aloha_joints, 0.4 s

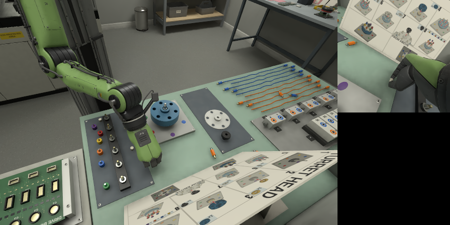R joints 13 16 83 -62 37, 563 -311 872, 6 9 -99, 83 -56 0, 1, tips 15 35 125, 16 57 127, 6 44 68, -10 42 60. Torso joints 830. Base. Camera 701 -514 1365, -30 60 -74, 87 49 5
[0.225, 0.285, 1.450, -1.085, 0.653, 0.01, 0.015, 0.035, 0.125, 0.016, 0.057, 0.127, 0.006, 0.044, 0.068, -0.010, 0.042, 0.060, 0.830, 0.000, 0.000, 0.000]

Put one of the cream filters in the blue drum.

[0.169, 0.298, 1.469, -0.984, 0.962, 0.00, 0.016, 0.042, 0.123, 0.017, 0.050, 0.124, 0.006, 0.044, 0.068, -0.010, 0.042, 0.060, 0.830, 0.000, 0.000, 0.000]
